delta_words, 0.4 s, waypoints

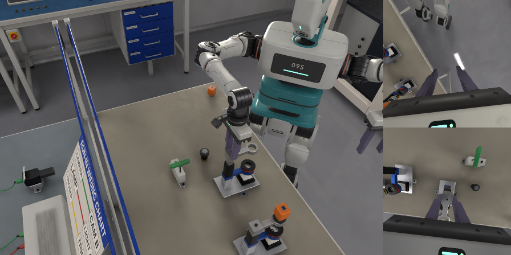R 154 906 734, -1 100 0, -39 0 92, 34. L 622 845 701, 0 100 0, 100 0 7, 60. Base. Camera 1135, 1 73 69, 100 -1 0

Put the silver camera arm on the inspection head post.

R left 1 down 3 near 1 tipaway 0 close 32 L right 0 cw 1 B500500500
